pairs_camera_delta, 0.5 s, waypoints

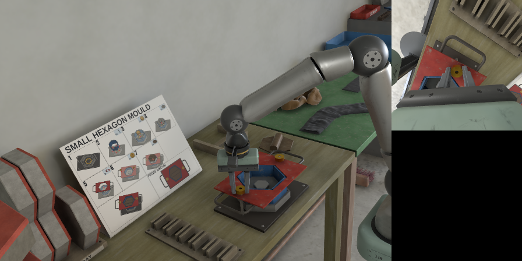R 128 166 1278, 11 88 46, -99 4 15, 27. Base. Camera 1660, -11 -88 -46

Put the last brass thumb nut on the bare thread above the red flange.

position x=+1 y=+1 z=+2 rotation rx=+6.8 ry=+52.3 rz=+27.7 grip=-27 | base forward=+0 left=+0 turn_left=+0.0
